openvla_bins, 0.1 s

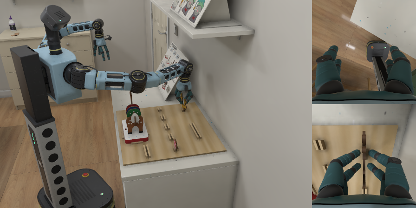R 162 -23 1734, 1 83 56, 98 -11 16, 17, tips 19 -15 131, 19 18 131, -19 16 131, -19 -16 131. L -380 -335 2043, 2 88 47, 62 36 -70, 112, tips 19 66 131, 19 -66 131, -19 -66 131, -19 66 131. Base. Camera 878, -2 -88 -47

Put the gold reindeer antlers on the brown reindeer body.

128 129 129 128 128 128 21 128 129 128 128 127 128 128 127 128 128 129 128 128 128 128 128 128 128 255 128 128 128 128 128 128 128 128 128 128 128 128 128 128 128
